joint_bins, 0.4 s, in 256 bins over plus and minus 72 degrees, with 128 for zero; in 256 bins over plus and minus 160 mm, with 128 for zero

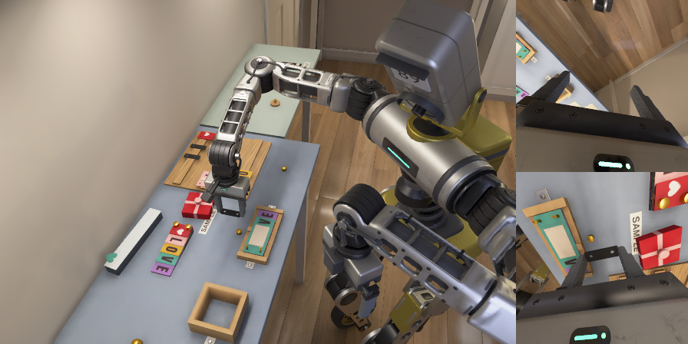R joints 96 52 -107 103 -89 78 1, 442 -243 80, -1 -1 -100, 76 -65 0, 58. L joints 116 51 -92 117 113 -99 67, 358 187 268, 0 0 -100, 0 100 0, 110. Torso joints 433. Base. Camera 641 518 952, -26 -68 -68, -92 40 -5

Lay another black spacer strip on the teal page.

123 107 130 131 124 126 154 122 128 128 128 128 128 128 128 255 129 128 128 128
